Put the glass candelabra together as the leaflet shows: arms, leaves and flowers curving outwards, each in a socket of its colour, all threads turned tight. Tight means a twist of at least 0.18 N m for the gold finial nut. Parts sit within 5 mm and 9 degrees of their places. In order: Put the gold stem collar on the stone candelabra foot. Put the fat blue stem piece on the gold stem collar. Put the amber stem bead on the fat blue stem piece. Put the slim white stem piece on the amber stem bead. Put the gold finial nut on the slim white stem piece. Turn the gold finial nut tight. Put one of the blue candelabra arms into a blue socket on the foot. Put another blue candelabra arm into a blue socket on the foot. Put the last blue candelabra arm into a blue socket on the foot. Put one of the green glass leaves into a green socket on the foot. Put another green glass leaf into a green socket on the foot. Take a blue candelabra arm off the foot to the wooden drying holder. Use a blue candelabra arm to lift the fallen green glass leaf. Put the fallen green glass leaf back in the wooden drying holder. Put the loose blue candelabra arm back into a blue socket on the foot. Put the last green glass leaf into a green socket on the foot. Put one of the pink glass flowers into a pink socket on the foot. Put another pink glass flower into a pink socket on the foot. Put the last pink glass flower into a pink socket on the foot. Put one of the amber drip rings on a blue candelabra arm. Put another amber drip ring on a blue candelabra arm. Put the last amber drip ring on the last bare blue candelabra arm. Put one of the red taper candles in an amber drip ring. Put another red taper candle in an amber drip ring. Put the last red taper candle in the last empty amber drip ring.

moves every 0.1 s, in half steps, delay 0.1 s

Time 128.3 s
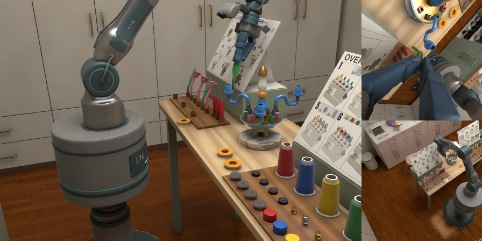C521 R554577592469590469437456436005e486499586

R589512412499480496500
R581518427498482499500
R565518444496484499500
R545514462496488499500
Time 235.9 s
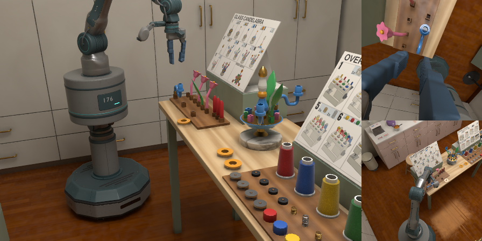C521 R487594680500600500405500470029e417491733

R494496516 B508493504
R494496516 B508493504
R494498514500502500500 B508492504
R494498514 B508493504
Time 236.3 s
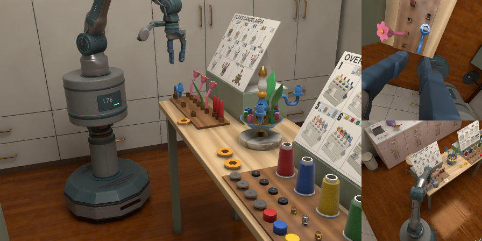C521 R487594681500600500405499470029e417490731

R492498517500502500500 B509492504
R493496519 B509492505
R493498519500502500500 B509492505
R492496517 B509492505
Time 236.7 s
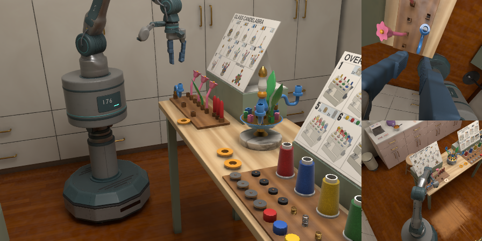C521 R487594681499600500405499470029e416489728

R495498518500502500500 B510492504
R493498519 B510491505
R493498519502502499500 B510491505
R493496519 B510491505
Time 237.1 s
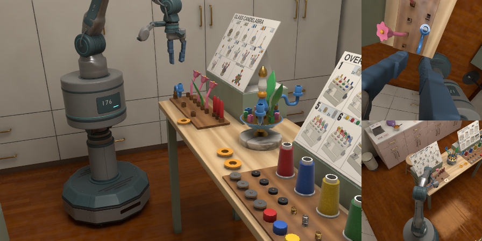C521 R488594681499600500405499470029e415488725

R493496519500502500500 B510492505
R493498521500502500500 B510491505
R492498521500504500500 B510491505
R491498519 B511490505
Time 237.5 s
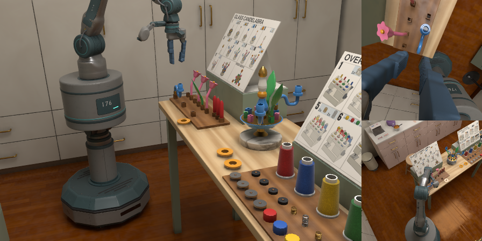C521 R488594681500600500405499470029e414487723

R492498521500502500500 B511490506
R493498521 B511490506
R492496521500502500500 B511490506
R492496521500502500500 B511490505
